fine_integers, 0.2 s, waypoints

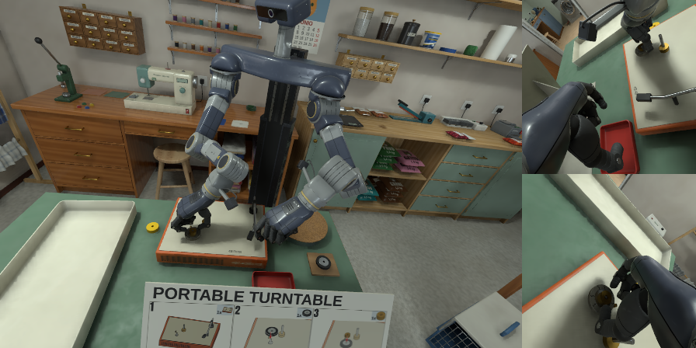R 591 -33 71, 0 0 -100, 66 -75 0, 17, tips 17 24 107, 17 69 108, 6 44 75, -10 40 66, -21 39 60. L 571 209 152, 0 -1 -100, -65 76 -1, 39, tips 15 -10 115, 15 -84 116, 6 -43 74, -10 -40 66, -21 -39 60. Base. Camera 1001 256 634, -80 -21 -56, -35 93 14
59138,-3327,7143,29396,11023,32,1736,1722,2407,10677,1717,6937,10755,617,4351,7467,-1007,4017,6586,-2090,3922,5951,57060,20925,15170,10884,-29454,111,3933,1495,-951,11471,1530,-8424,11559,638,-4345,7445,-1003,-4008,6594,-2113,-3912,5968,0,0,0

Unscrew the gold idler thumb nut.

59122,-3306,6377,29390,11024,36,554,1723,3153,10628,1766,6342,10805,617,4355,7417,-1011,4019,6555,-2057,3923,5973,57056,20937,15169,10884,-29454,108,3938,1487,-943,11469,1534,-8418,11564,634,-4368,7384,-1041,-4021,6616,-2080,-3915,5978,-6,-15,-3
